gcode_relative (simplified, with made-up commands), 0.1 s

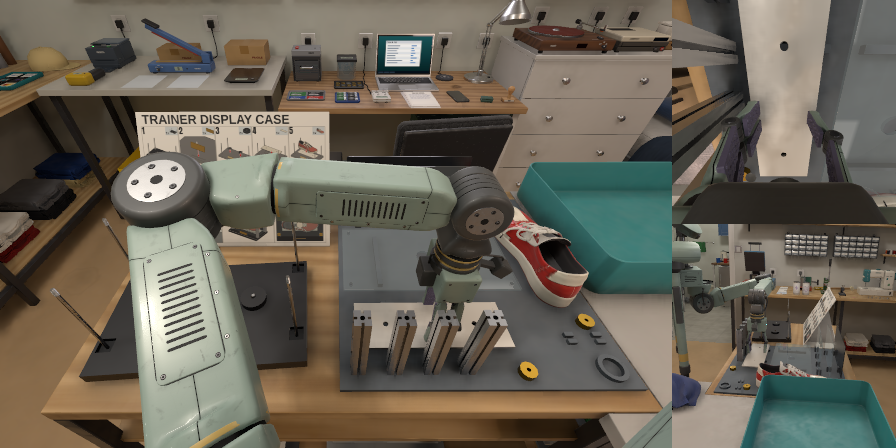R 420 -339 53, 0 0 -100, 88 -47 0, 60. Base. Head -29 41. Camera 230 -40 537, 66 -36 -66, -48 -88 0

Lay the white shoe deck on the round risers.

G91 G1 X0.1 Y0.2 Z-3.7 A0.0 B0.0 C0.0 S56.2
